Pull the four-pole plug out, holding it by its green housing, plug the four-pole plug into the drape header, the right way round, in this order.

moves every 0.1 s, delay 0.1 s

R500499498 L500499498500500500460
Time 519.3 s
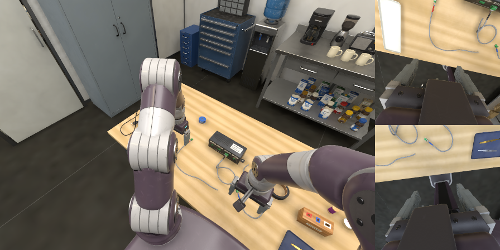C548 R548656302501600500581500442094e552542262 L486669382500600500581500441094e483557339

L508503498501500499460
L520509497504500497469
L532516496506501496500
L542521496508502495500
L547525496508502493500
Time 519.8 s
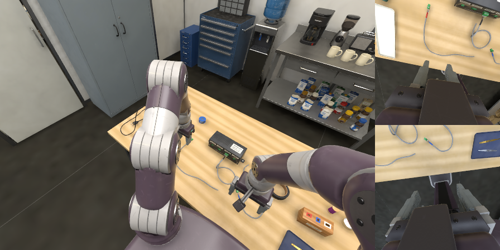C548 R548656302501600500581499441094e552542262 L494673382503600505581500441042e487559340

L548526496508501492500
L547526497509501493500
L546527498509501493500
L545527499509502493500
L546527499509502493500
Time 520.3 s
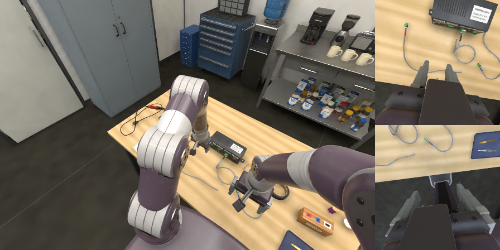C548 R548656302501600500581499441094e551542262 L521690381516597520579500439042e499570341

L545528501509501493500
L545530503509501492500
L539529504509502493500
L532526505508502494500
L523521506506501494500
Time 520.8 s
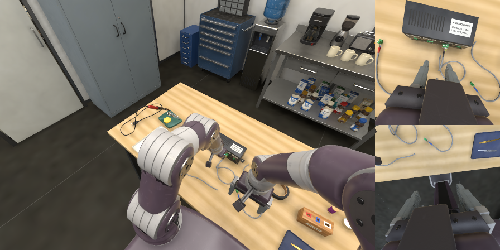C548 R548656302501600500581499441094e551542262 L541705383526591533578500437042e507595331

L515516506505501495500
L508509504
L503503501
hold
hold
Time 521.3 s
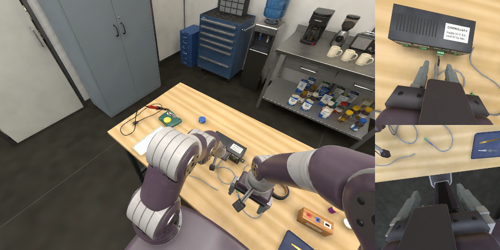C548 R548656302501600500581499441094e551542262 L549713385532587538577500436042e507608327

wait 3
L501498499
hold
hold
L500500499
L504506502
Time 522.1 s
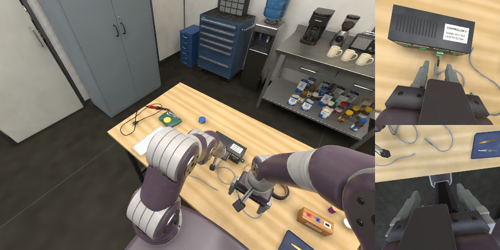C548 R548656302500600500581499441094e551542262 L549713386532587538577500436042e507608327

L508512506
L510516507500499500500
L510516507
L508516506501499499500
L506514505
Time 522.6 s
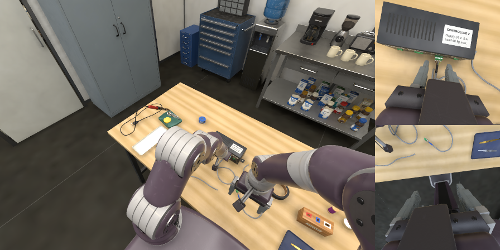C548 R548656302501600500581499441094e551542262 L553720389532587538577500436042e511615331

L504510503
L503505502
hold
hold
L499499499
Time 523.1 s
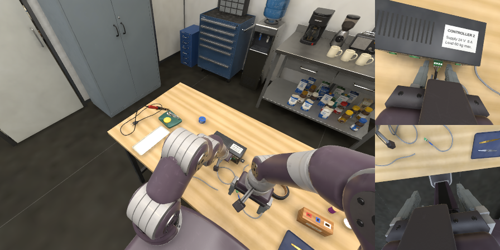C548 R548656302501600500581499441094e551542262 L555725391532586539577500437042e512621332

hold
L500499499500500500460
L500499499500500500460
L500499499500500500468
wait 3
L498499496
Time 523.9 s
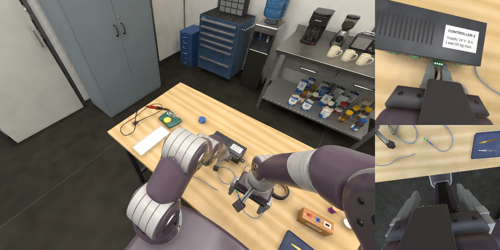C548 R548656302501600500581499441094e551542262 L555725391532586539577500437019e512621332

L496499494
L493499491
L491499488
L489499486
L488499486
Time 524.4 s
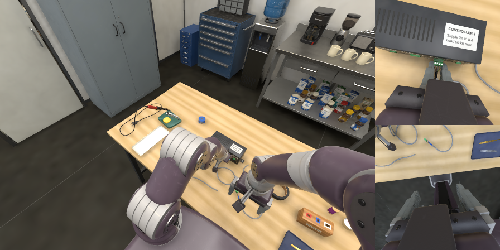C548 R547656301500600500581499441094e550542261 L553725388533586540578500437019e509621328

L488499495
L486501503
L483501512
L481500517
L484499518
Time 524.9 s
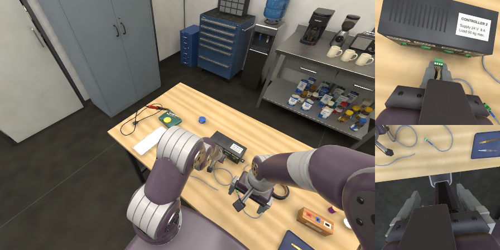C548 R548656302500600500581500441094e551542262 L546725390532586539577500437019e505622329

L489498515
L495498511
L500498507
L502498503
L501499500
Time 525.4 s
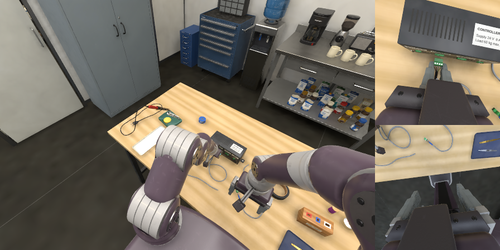C548 R548656302501600500581499441094e552542262 L542725397532586539577500437019e503622334

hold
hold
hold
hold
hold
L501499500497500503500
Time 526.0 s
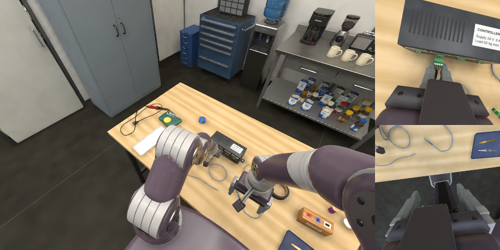C548 R548656302501600500581499441094e551542262 L542725397532586539577500437019e504622334

L501499501493500506500
L501498501491499507500
L500497500492499506500
L501497500495500504500
L502497502
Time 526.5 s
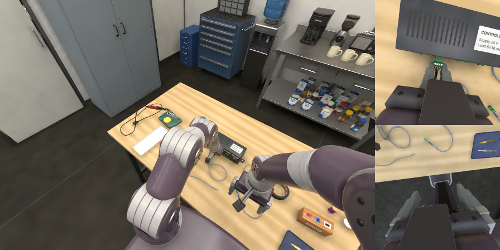C548 R548656302501600500581499441094e551542262 L542725398524593529578499437019e511613347

L505498505
L508498508
L510498511
L511498513
L511498514
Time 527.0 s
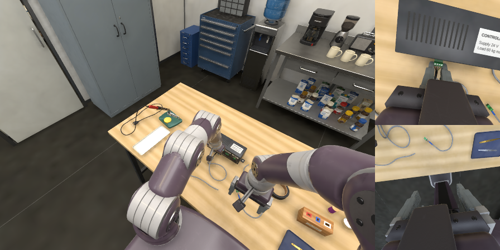C548 R548656303501600500581499441094e552542263 L544725400522594526578499437019e515612353

hold
L508499510
L504499505e499501497
Re500499501 L501498501e498499497
L499498499
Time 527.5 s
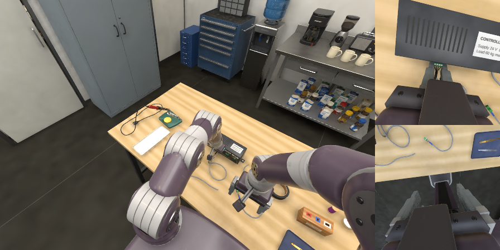C548 R548656302501600500581499441094e552543263 L544725400522594526578499437019e515612353

L499498498
hold
R499499497
L499498498501500500500
hold
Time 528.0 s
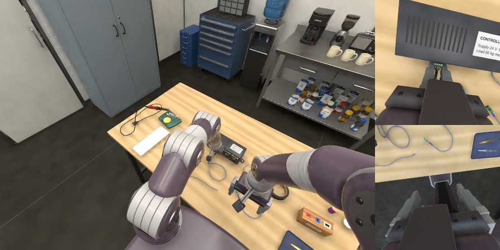C548 R548656302500600500581499441094e551543262 L543725399523594527578499437019e514612351

hold
L499498498501500500532
hold
hold
hold
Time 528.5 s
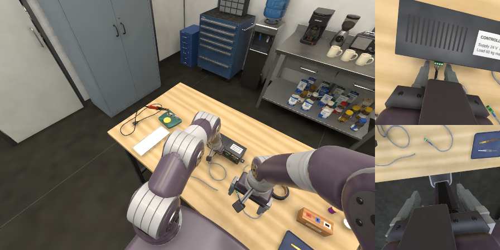C548 R548656302500600500581499441094e551543262 L543725399523593527578500437051e514612350

L500497499
L498489496
L495477493
L489464486
L484456479
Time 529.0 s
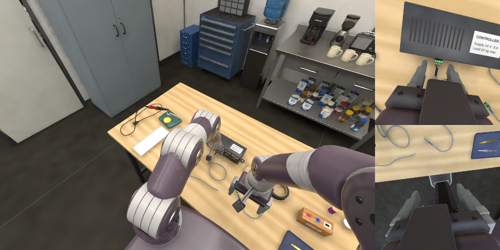C548 R548657302500600500581499441094e551543262 L542720398523593528578500437051e513607349

L480454474
L478458472
L480466475
L484475480
L490487488
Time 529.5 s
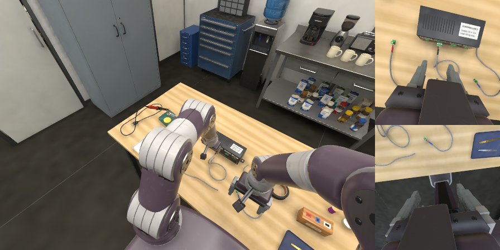C548 R548656302500600500581499441094e552543263 L533698387523593529578500437051e504586337

L496496494
L499500497
hold
hold
hold
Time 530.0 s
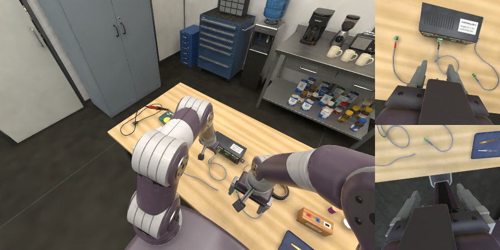C548 R548657302500600500581499441094e551543263 L531695384523593528578500437051e502582334

hold
hold
hold
hold
hold
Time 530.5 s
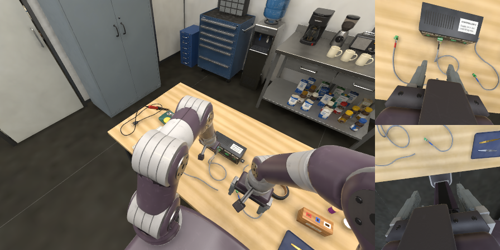C548 R548656302501600500581499441094e551543263 L531695384523593528578500437051e503582335

hold
hold
hold
hold
hold
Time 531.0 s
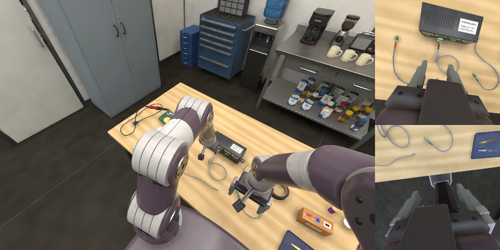C548 R548656302501600500581499441094e551543263 L531695384523593528578500437051e502582334

done
